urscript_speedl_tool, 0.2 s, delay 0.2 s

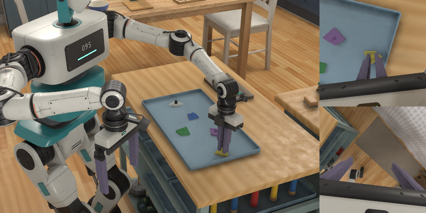R -122 808 968, 0 100 0, -54 0 -84, 128. L 230 1006 1355, 0 100 0, 67 0 -75, 14. Base. Camera 1032, -1 52 86, 100 1 0

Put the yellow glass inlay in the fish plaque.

speedl(in_tool([0.000, 0.000, 0.000, 0.00, 0.00, 0.00]), a=5) # right
rq_move(0) # right
speedl(in_tool([-0.001, 0.002, -0.061, 0.00, 0.00, 0.00]), a=5) # left
rq_move(255) # left
set_base([0.000, 0.000, 0.00])
